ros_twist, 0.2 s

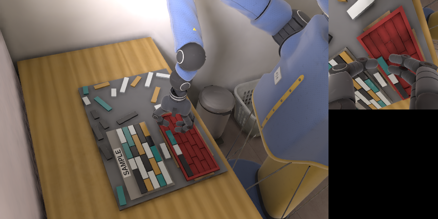R 541 51 54, 0 0 -100, -97 23 0, 24, tips 0 -24 158, 15 23 160, -15 23 160. Base. Camera 684 786 1033, -9 -64 -76, -100 3 9

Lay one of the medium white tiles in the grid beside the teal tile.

twist: {linear: {x: 0.022, y: -0.108, z: 0.002}, angular: {x: 0.03, y: 0.00, z: -0.68}}
gripper: {position: 0.024}
thumb: {thumb_x: 0.000, thumb_y: 0.000, thumb_z: 0.000}
index: {index_x: 0.000, index_y: 0.000, index_z: 0.000}
middle: {middle_x: 0.000, middle_y: 0.000, middle_z: 0.000}
cmd_vel: {linear: {x: 0.000, y: 0.000}, angular: {z: 0.00}}
